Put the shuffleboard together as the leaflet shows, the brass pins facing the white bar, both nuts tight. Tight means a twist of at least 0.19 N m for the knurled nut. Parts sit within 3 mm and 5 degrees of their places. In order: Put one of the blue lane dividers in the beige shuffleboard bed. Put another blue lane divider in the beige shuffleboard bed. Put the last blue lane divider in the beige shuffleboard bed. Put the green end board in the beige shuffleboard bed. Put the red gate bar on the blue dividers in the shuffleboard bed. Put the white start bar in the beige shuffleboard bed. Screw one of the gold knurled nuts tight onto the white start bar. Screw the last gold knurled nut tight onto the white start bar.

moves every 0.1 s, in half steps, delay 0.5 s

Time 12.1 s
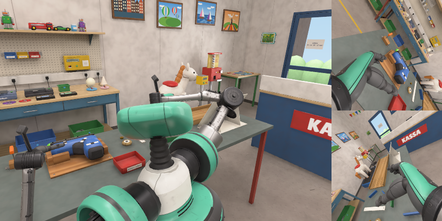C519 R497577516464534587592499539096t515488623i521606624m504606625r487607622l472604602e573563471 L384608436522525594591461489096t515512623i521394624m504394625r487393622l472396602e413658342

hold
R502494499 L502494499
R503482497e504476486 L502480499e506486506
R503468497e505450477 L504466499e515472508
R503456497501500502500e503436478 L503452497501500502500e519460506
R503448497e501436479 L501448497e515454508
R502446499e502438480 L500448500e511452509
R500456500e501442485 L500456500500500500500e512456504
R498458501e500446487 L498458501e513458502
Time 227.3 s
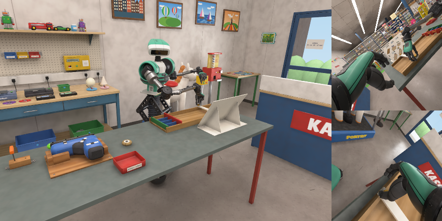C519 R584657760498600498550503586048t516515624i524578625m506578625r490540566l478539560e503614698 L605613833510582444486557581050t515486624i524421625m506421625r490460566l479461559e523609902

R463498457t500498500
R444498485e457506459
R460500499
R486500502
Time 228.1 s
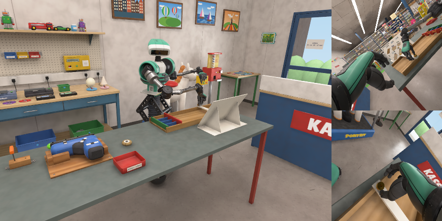C519 R587657753499600498550503586047t514516624i524578625m506578625r490540566l478539560e503613696 L605613833510582444486557581050t515486624i524421625m506421625r490460566l479461559e523609902

R502498506
R504498513
R498500520
R490500527
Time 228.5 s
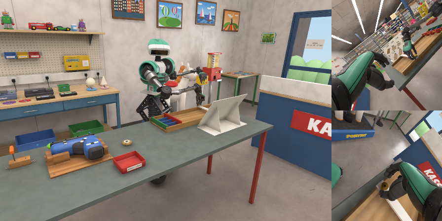C519 R585657753498600498550503586047t515515624i524578625m506578625r490540566l478539560e502613695 L605613833510582444486557581050t515486624i524421625m506421625r490460566l479461559e523609902

R492500532t501505500
R502500533t502507500
R513500527
R522500516t500505499
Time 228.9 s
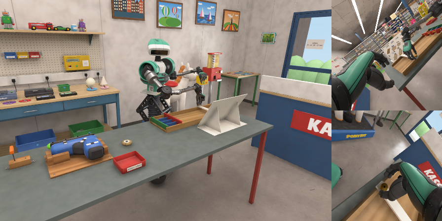C519 R585657754498600497550503586049t515514624i524578625m506578625r490540566l478539560e502613696 L605613833510582444486557581050t515486624i524421625m506421625r490460566l479461559e523609902

R539500504t499501500
R549500488t499499500
R530500463t499497500
R498498444
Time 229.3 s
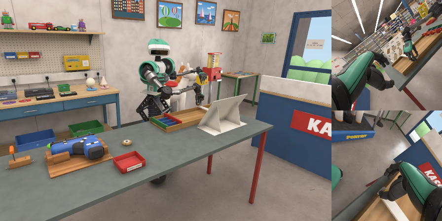C519 R584657760498600498550503586049t516514625i524578625m506578625r490540566l478539560e503614698 L605613833510582444486557581050t515486624i524421625m506421625r490460566l479461559e523609902

R463498457
R444498483
R460500499
R486500502
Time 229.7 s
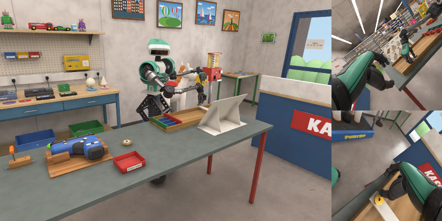C519 R592657761498600498550503586045t515518624i524578625m506578625r490540566l478539560e509612703 L605613833510582444486557581050t515486624i524421625m506421625r490460566l479461559e523609902

hold
hold
hold
hold
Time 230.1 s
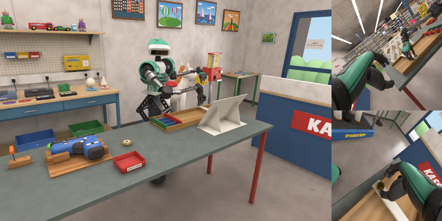C519 R587657753499600498550503586048t514515624i524578625m506578625r490540566l478539560e503613697 L605613833510582444486557581050t515486624i524421625m506421625r490460566l479461559e523609902

R496498495t500505500i499495500m500495500
R495498491
R497500490
R498500492500494500500i500500501m500499500
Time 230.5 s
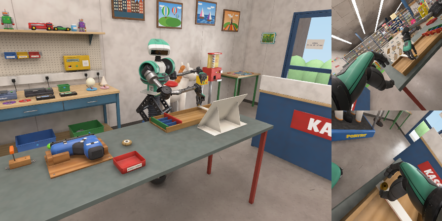C519 R585657753498600498550503586048t515515624i524578625m506578625r490540566l478539560e501614696 L605613833510582444486557581050t515486624i524421625m506421625r490460566l479461559e523609902

R499500496500462500500t501508499i500498500m500497499r500500498l500500498
R499500498501426502500t500499500i500501500m500499500r499500500l501500500
R501500502501410502500t500506499i500496499m500496499r500500499l500500499
R501500504501408502500t499497501i500500501m500501501r500500501l500500501
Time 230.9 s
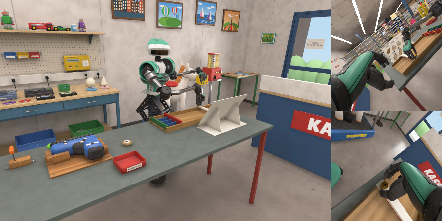C519 R584657752498600498550503586041t515518624i524574625m506574625r490540566l478539560e501614695 L605613833510582444486557581050t515486624i524421625m506421625r490460566l479461559e523609902

R501500502500406500500
R498500501500406500500t500497501
R497502503501408502500m500501500e565442588
R499502503499414503500i500500499e558434595
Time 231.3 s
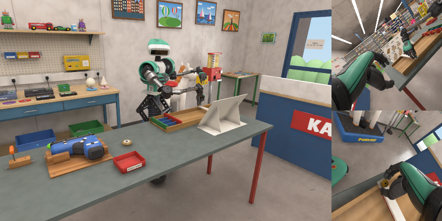C519 R584657751498600497532503595034t515523624i523573625m506572625r490540565l478539559e505612698 L605613833510582444486557581050t515486624i524421625m506421625r490460566l479461559e523609902

R500500500498446501500
hold
hold
hold
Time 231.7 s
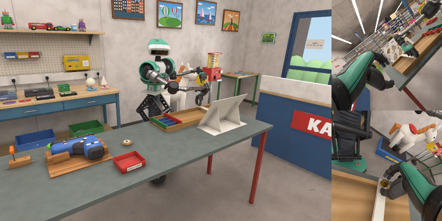C519 R584657751499600498456501590036t515521625i523573626m506572625r490540566l478539560e519604712 L605613833510582444486557581050t515486624i524421625m506421625r490460566l479461559e523609902

R501496496499500498500t500503500i500498500m500497500
R500494494t500504499i500499500m500499499
R499496496t501512497i500495499m500495498r500500498l501500498
Rt502522494i499490498m500490497r500500497l501500497
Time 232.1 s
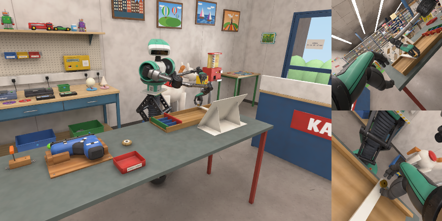C519 R584657752498600498424500565037t515521625i523572625m506573625r490540566l478539560e527595725 L605613833510582444486557581050t515486624i524421625m506421625r490460566l479461559e523609902

Rt500498501i500497501m500497501r500500501l501500500
Rt499495501i500499501m500498502r500500502
Ri501499501m500504502l500500502
R498498501501506497500i501495500e499494485
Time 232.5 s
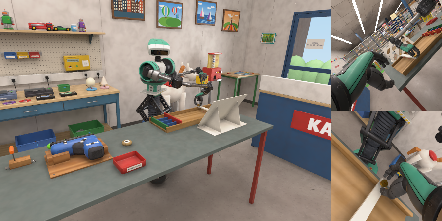C519 R584656751499600498424501565033t515523624i523571625m506571625r490540566l478539560e527595724 L605613833510582444486557581050t515486624i524421625m506421625r490460566l479461559e523609902

R500498500501534497500e485502448
R501498497500566500500i500495500
R499500496503582501500i500495500
R501496496502586499500t500501500i499499500m500499500
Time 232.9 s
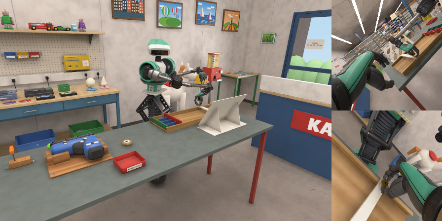C519 R584656750499600498424501565025t516526624i523567625m506566625r490540566l479539559e527595723 L605613833510582444486557581050t515486624i524421625m506421625r490460566l479461559e523609902

R501498497502586499500t501512498i498495498m500494498r500500498l500500499
R502498499501586497500t502523494i497490496m500489496r500500497l500500497e438516428
R502498499501586497500t503527491i498486494m500488495l501500497
R502496499501586497500i498486495r500500497
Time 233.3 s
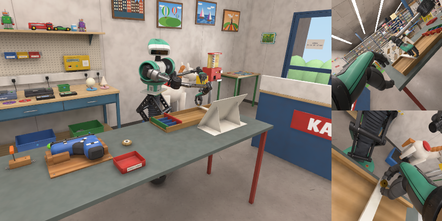C519 R584656751500600497442502581027t515523624i524562625m506568625r490540566l479539560e523596714 L605613833510582444486557581050t515486624i524421625m506421625r490460566l479461559e523609902

R502498499504586499500t502523492i498484494m499489496r500500497l501501497
R502498499504584499500
R502498499502584499500r500500497
R499506498500584500500i497489497m500490497r500500497l500500498
